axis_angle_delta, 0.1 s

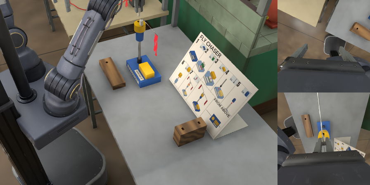R 571 -100 356, 0 0 -100, 94 -35 0, 13. L 382 280 292, 0 0 -100, 0 -100 0, 110. Base. Camera -291 -985 1109, 48 49 -73, 72 -69 1

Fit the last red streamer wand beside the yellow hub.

right position: 0.0 0.0 -0.8; rotation: -0.09 0.53 -0.84 0.1; gripper: 0.0
left position: 0.0 0.0 0.0; rotation: 0.40 -0.91 0.07 0.1
base: 0.0 0.0 0.0
